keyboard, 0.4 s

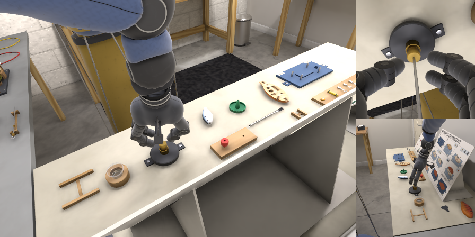R -86 408 391, -10 95 30, -99 -10 -3, 30, tips 0 -27 177, 15 26 178, -15 26 178. Base. Camera 484, -6 66 75, 100 10 0

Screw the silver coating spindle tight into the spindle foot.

> d1 f5 w1 q42 j1 x1
